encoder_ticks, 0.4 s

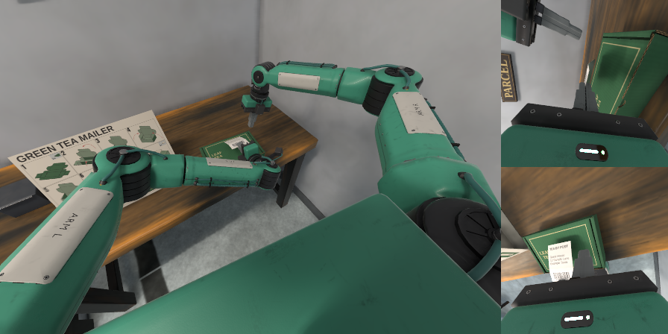R joints 88 45 -96 79 99 -73 35, 692 -287 950, 4 22 -97, -4 -97 -23, 0. L joints 77 -16 -115 80 9 -97 26, 604 -202 932, 97 6 -24, -24 -2 -97, 0. Torso joints 664. Base. Head -24 52. Camera 125 -34 1448, 56 -25 -79, -41 -91 0
3044,2563,952,2951,3180,1220,2443,0,2927,1870,740,2959,2152,943,2346,0,664,0,0,2048,1776,2639

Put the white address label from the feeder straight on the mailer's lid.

2988,2550,998,2894,3212,1257,2186,0,2927,1870,740,2959,2152,943,2346,0,663,0,0,2048,1777,2639
